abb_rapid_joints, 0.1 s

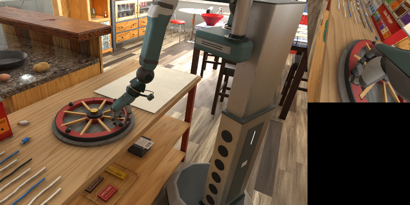R joints -78 72 96 -25 0, 165 548 53, 0 0 -100, 21 98 0, 15, tips 16 26 124, 16 69 125, 6 43 73. Torso joints 870. Base. Camera -560 927 617, 69 -53 -49, -58 -81 5
MoveAbsJ [-77.6,72.4,95.8,-25.3,-0.2], vmax, fine, tool0;
g_MoveTo 15.0;
Set_thumb [15.6,25.8,124.4];
Set_index [15.6,68.5,125.2];
Set_middle [6.0,43.0,73.1];
Set_torso [870.1];
Set_base [0.0,0.0,0.0];

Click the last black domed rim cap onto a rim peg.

MoveAbsJ [-77.6,71.7,96.4,-25.2,-0.2], vmax, fine, tool0;
g_MoveTo 15.3;
Set_thumb [15.5,26.0,124.4];
Set_index [15.4,68.7,125.0];
Set_middle [5.7,43.2,73.7];
